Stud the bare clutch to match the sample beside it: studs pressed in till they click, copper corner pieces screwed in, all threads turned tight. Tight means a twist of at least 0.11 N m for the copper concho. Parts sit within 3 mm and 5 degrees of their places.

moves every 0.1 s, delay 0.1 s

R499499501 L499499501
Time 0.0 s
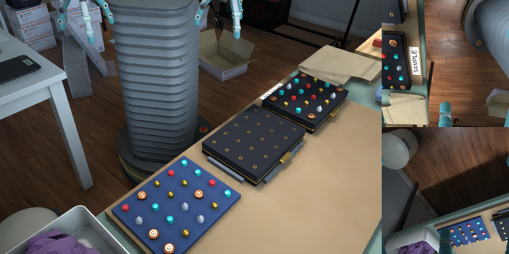C541 R426592467500600500598500481142t500418647i571541647m429541647e364546497 L525591474500600500402500519142t500582647i571459647m429459647e590550494

B501500503
B505499510
B509498520
L499499500 B514498530
B519498540
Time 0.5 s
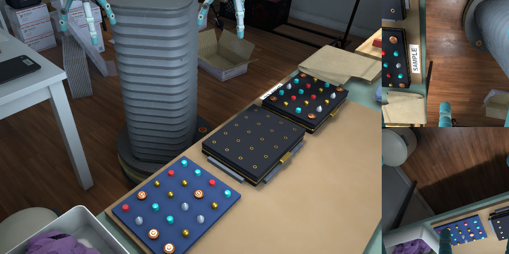C541 R430591462500600500599500486142t500418647i571541647m429541647e367546489 L529591474500600500401500514142t500582647i571459647m429459647e593550497

B524497549
B527496557
B530496564
B533496570
B535496575
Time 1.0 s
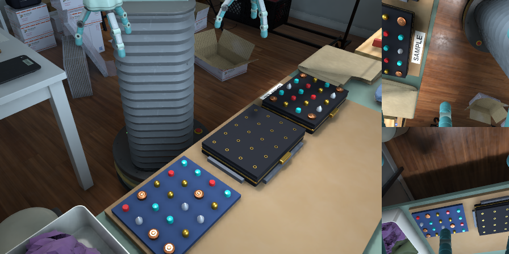C541 R450592442500600500600500508142t500418647i571541647m429541647e383546454 L545591475500600500400500492142t500582647i571459647m429459647e602550511

B537496579
B538496581
B539496583
B539496583
B539496581
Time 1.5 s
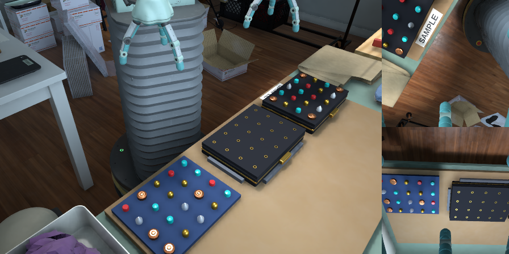C541 R485592422500600500593500537142t500418647i571541647m429541647e417546415 L566591481500600500407500463142t500582647i571459647m429459647e610550534

B537496578
B535496574
B533496570
B530497563
B526497556
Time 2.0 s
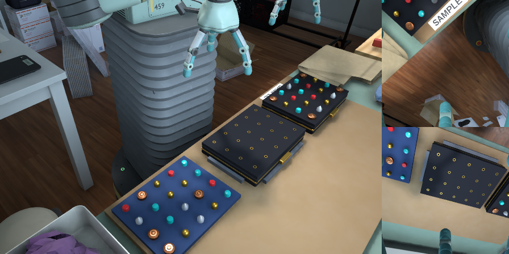C541 R520592414500600500580500560142t500418647i571541647m429541647e456546389 L582591493500600500420500440142t500582647i571459647m429459647e611550554

B522497548
B518497539
B514498529
B509499519
B504499509
